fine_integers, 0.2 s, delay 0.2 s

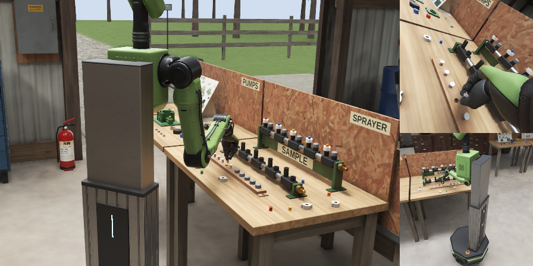R 514 -187 62, 0 0 -100, 99 -11 0, 2, tips 16 38 125, 24 55 126, 6 54 126, -10 41 57. Base. Camera -1433 -887 743, 88 39 -27, 40 -91 2
51377,-18730,6164,23393,20955,64,218,1558,3751,12491,2418,5544,12587,635,5394,12610,-965,4137,5746,0,0,0

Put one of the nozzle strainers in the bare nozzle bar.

50133,-25489,9362,25781,17915,-46,0,1619,4609,12247,2296,5094,12450,609,4959,12423,-1011,4178,5707,4,0,-2
